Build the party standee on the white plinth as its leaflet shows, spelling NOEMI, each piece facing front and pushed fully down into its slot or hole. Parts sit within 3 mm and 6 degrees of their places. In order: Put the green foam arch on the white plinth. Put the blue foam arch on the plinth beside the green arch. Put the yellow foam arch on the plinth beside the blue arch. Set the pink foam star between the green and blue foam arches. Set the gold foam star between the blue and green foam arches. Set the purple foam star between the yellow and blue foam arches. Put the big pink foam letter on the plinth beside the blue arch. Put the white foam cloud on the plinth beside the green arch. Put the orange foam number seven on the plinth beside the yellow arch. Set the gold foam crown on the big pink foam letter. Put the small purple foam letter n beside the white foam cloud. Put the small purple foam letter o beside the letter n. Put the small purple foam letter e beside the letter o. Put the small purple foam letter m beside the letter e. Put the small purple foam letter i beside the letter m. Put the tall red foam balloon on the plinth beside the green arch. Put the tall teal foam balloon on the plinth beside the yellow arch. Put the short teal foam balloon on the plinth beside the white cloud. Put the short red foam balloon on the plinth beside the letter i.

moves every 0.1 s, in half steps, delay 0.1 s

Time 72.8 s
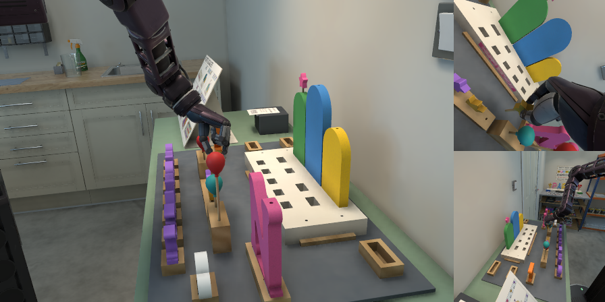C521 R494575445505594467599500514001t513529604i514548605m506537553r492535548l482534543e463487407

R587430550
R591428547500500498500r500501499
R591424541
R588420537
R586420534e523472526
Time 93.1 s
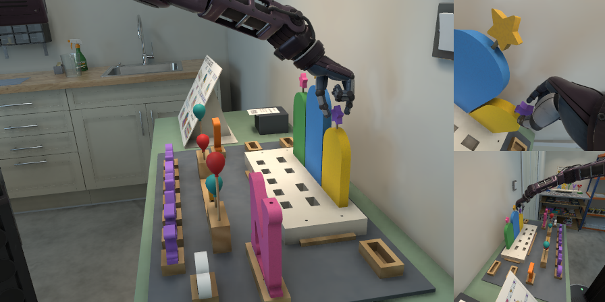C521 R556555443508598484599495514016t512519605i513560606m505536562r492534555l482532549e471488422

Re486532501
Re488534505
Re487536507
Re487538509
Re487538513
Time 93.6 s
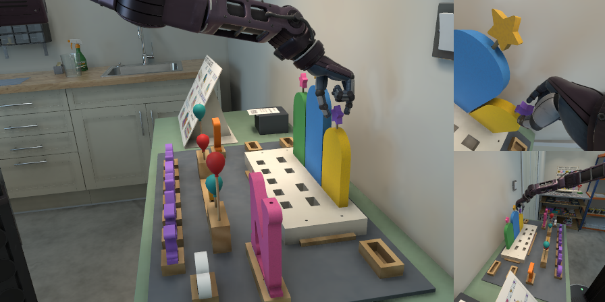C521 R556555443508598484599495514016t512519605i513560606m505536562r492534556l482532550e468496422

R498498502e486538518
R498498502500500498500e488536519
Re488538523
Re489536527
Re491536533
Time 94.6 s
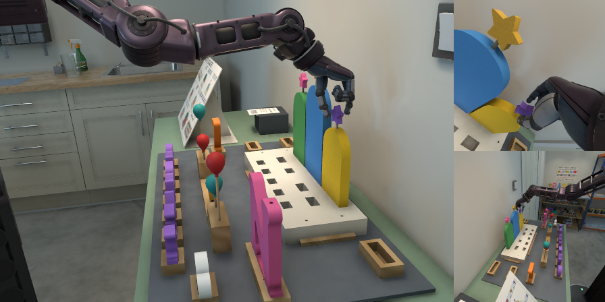C521 R556555443508598485599494514016t512519605i513560606m505536562r492534556l482532550e463512433

R496484500t500494500i500505500
R496466500
R496438496
R493416493
R484412480502500500500
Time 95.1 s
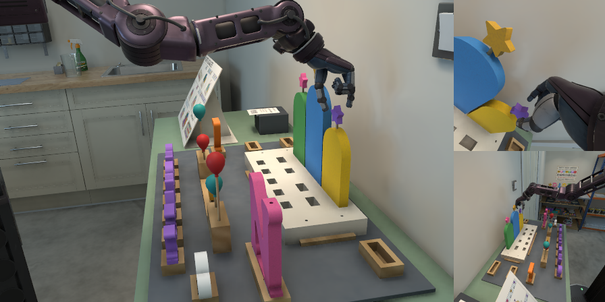C521 R556550442508598484599494514024t512514605i513565606m505536562r492534556l482532550e464511431

R474424462504500500500
R462456441506498499500
R454486426508498499500
R445510413510500497500
R440522407510500497500
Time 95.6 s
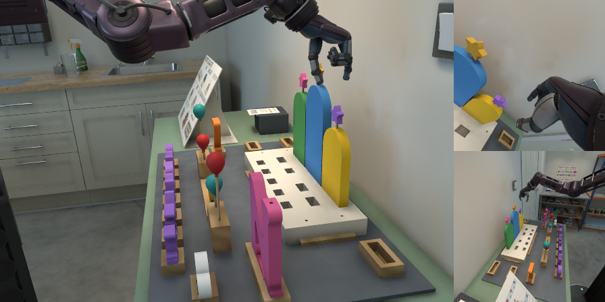C521 R550536432509599488599493515024t512513605i513565606m505536562r492534556l482532550e459509418

R435536412510498497500
R430546421510498497500
R424552427510500497500e416534464
R419554432510500497500
R419556436508500497500
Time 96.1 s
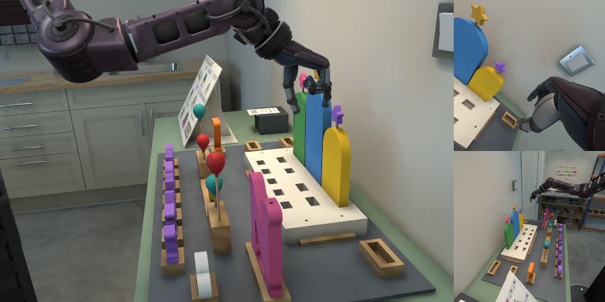C521 R534545412512599496598488515024t512513605i513565606m505536562r492534556l482532550e440514404

R419556438506500499500
R426558441504500500500
R435558448
R456552466
R476542484
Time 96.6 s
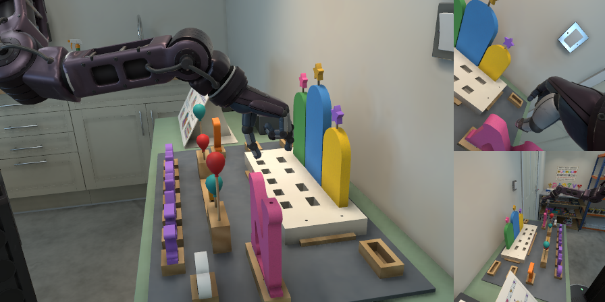C521 R518557398514599502598486514024t512513605i513565606m505536562r492534556l482532550e422520400

R492528497500500500500
R498520502
hold
hold
hold
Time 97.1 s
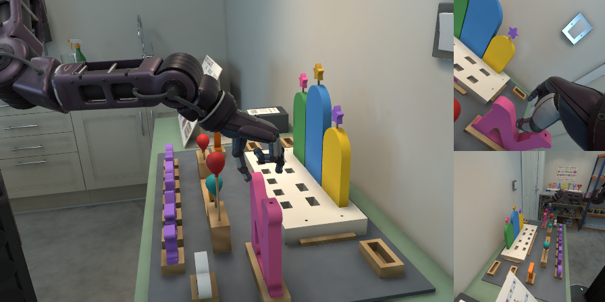C521 R513565394514599502598486514024t512513605i513565606m505536562r492534556l482532550e419521401

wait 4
R500500504
R502500504
hold
R500498504
hold
hold
R496512502t500507500i500494500
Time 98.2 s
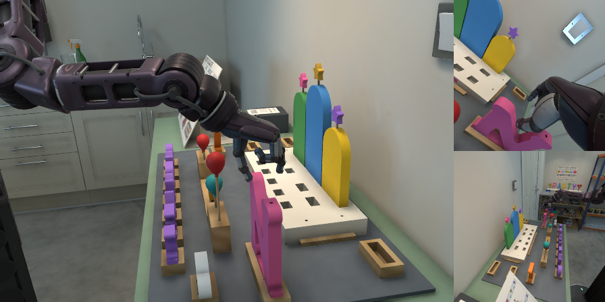C521 R514565394514599502598486514024t512513605i513565606m505536562r492534556l482532550e420521401

R492528503
R492548503t500507500i500494500
R494560503t500506500i500494500
R496558502500500502500t500505500i500494500
R498544502t500505500i500494500
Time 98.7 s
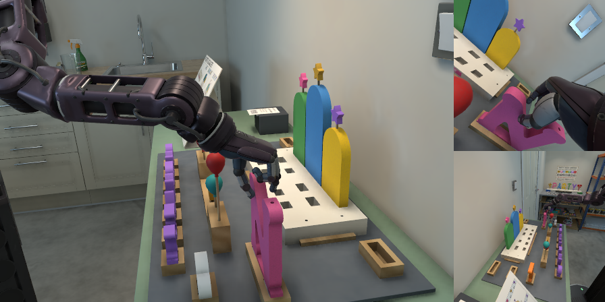C521 R512575394514599502598486514012t512522605i513557606m505536562r492534556l482532550e420523403

R498524502t500505500i500493500
Rt500502499i500496499
Rt500507498i501492498m500500499r500500499l500500499
Rt501511496i502489496m500500497r500500497l500500498
Rt501514496i502488496l501500498
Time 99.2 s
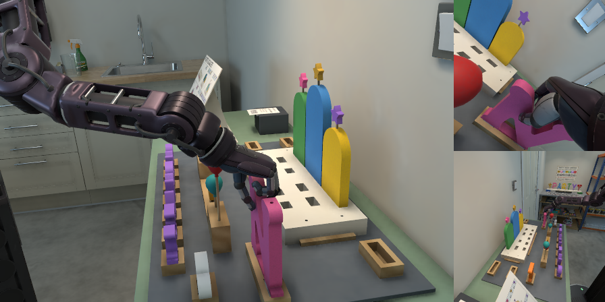C521 R512579394513599502598487514008t512524605i513553606m505536562r492534555l482532550e421525405

Ri502487496m500500497l501501498
Rm500500497r500500498l501501498
Rr500500498
Rm500500497r500500498l500500498
hold
Rm500500497r500500498l500500498
R500492504
R500480504
R500460502m500501498r500501498l500501499
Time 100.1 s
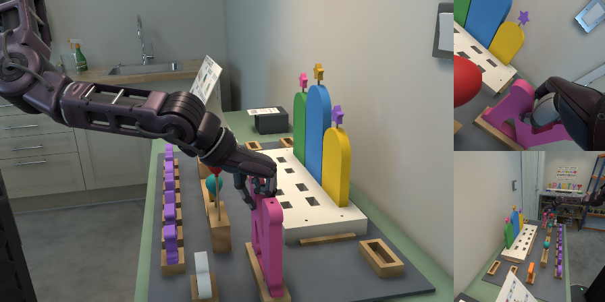C521 R512579394513599502598487514007t512525604i513552606m506536555r492533550l482533545e421525405

R500438504
R501422512
R505410528
R511420551
R519446572
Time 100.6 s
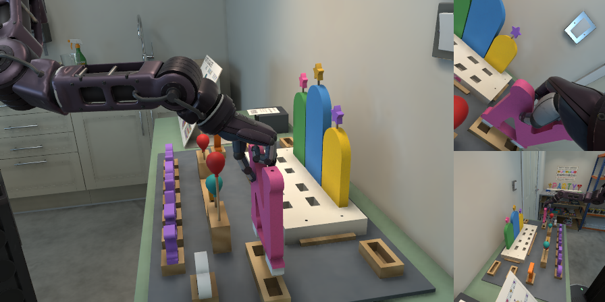C521 R513567395513599502598486514007t512525604i513553606m506537553r492534548l482534544e419521401

R526474596t502513496r500501499l500501499
R531492609
R534500617500500502500
R534504619e546530558
R534508619
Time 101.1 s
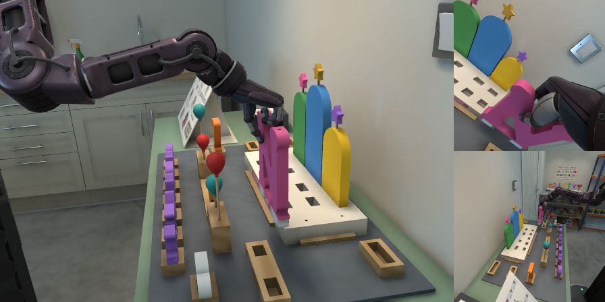C521 R518557415513599502598487514007t513525604i513553606m506537553r492535547l482535543e424524406

R534510619
R536510617500500502500
R538510615
R540510615
R542510614
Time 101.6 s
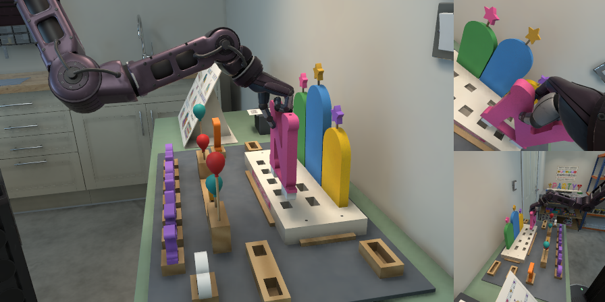C521 R527560446511599502598489514007t513525604i513553606m506537553r492535547l482535543e436530423

R541512610
R541514604500498500500
R532520583
R520526554
R507528525
